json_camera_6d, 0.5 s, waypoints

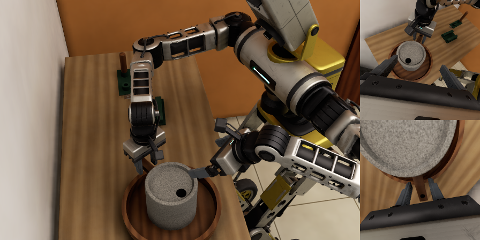R -95 129 1205, 0 70 72, -74 48 -47, 42. L 68 92 1024, -58 21 79, 58 -58 57, 110. Base. Camera 1091, 0 -69 -72
{"right": {"position": [-0.095, 0.129, 1.205], "rotation": [0.671, 0.532, -0.517, -0.742, 0.483, -0.465], "gripper": 0.042}, "left": {"position": [0.068, 0.092, 1.024], "rotation": [-0.576, -0.789, -0.213, 0.580, -0.578, 0.575], "gripper": 0.110}, "base": [0.000, 0.000, 0.000]}

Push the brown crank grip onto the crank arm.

{"right": {"position": [-0.097, 0.118, 1.197], "rotation": [0.670, 0.534, -0.516, -0.742, 0.485, -0.462], "gripper": 0.042}, "left": {"position": [0.067, 0.092, 1.024], "rotation": [-0.575, -0.790, -0.215, 0.581, -0.578, 0.573], "gripper": 0.110}, "base": [-0.001, 0.000, 0.000]}
